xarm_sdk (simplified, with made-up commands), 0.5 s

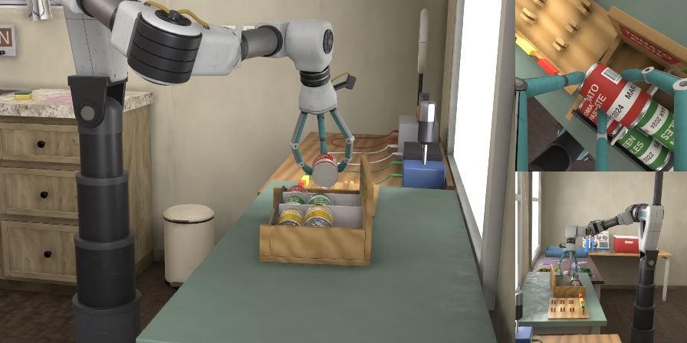R 519 -20 137, 9 40 -91, 10 -92 -39, 55, tips 0 -30 198, 30 19 199, -31 19 199. Base. Camera 615 -1497 441, -16 96 -21, 99 16 1
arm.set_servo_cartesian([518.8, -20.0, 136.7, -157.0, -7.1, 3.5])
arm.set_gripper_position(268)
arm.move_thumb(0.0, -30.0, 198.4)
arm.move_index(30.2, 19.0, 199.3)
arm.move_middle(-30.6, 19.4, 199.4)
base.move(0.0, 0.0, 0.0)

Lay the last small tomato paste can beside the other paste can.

arm.set_servo_cartesian([531.1, -18.3, 96.9, -159.4, -7.3, 2.8])
arm.set_gripper_position(193)
arm.move_thumb(0.0, -23.1, 197.2)
arm.move_index(4.9, 11.8, 193.2)
arm.move_middle(-5.0, 12.6, 193.4)
base.move(0.0, 0.1, 0.0)
